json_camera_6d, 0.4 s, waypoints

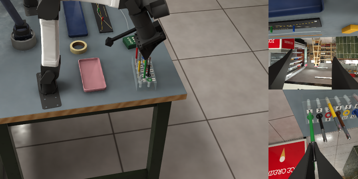R 38 -117 1368, 36 59 72, -23 -69 68, 7. L -278 -530 1850, 82 39 41, 9 -81 59, 75. Camera 1025, 5 -72 -70
{"right": {"position": [0.038, -0.117, 1.368], "rotation": [-0.902, 0.415, 0.114, -0.234, -0.695, 0.680], "gripper": 0.007}, "left": {"position": [-0.278, -0.530, 1.850], "rotation": [-0.565, 0.443, 0.696, 0.091, -0.805, 0.586], "gripper": 0.075}}

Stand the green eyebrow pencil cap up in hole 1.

{"right": {"position": [0.027, -0.112, 1.370], "rotation": [-0.903, 0.416, 0.110, -0.232, -0.686, 0.690], "gripper": 0.000}, "left": {"position": [-0.278, -0.530, 1.850], "rotation": [-0.565, 0.443, 0.696, 0.091, -0.805, 0.586], "gripper": 0.075}}
